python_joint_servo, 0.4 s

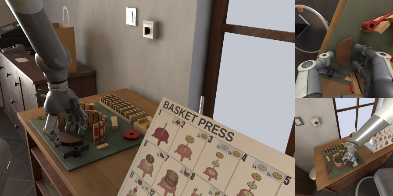R joints -34 17 25 130 -24 36 12, 292 345 840, 5 5 -100, 66 75 7, 79, tips 0 -43 176, 30 41 178, 0 59 178, -30 41 178. Torso joints 671. Base. Camera 345 -508 1316, 25 89 -38, 97 -26 3
arm.servo_j([-0.585, 0.299, 0.436, 2.270, -0.426, 0.634, 0.211])
arm.gripper.move(0.079)
arm.move_thumb(0.000, -0.043, 0.176)
arm.move_index(0.030, 0.041, 0.178)
arm.move_middle(0.000, 0.059, 0.178)
arm.move_ring(-0.030, 0.041, 0.178)
torso.move(0.671)
base.move(0.000, 0.000, 0.000)

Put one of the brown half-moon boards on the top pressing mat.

arm.servo_j([-0.591, 0.312, 0.428, 2.275, -0.436, 0.612, 0.229])
arm.gripper.move(0.078)
arm.move_thumb(0.000, -0.043, 0.175)
arm.move_index(0.030, 0.036, 0.179)
arm.move_ring(-0.030, 0.036, 0.178)
base.move(0.000, 0.000, -0.001)
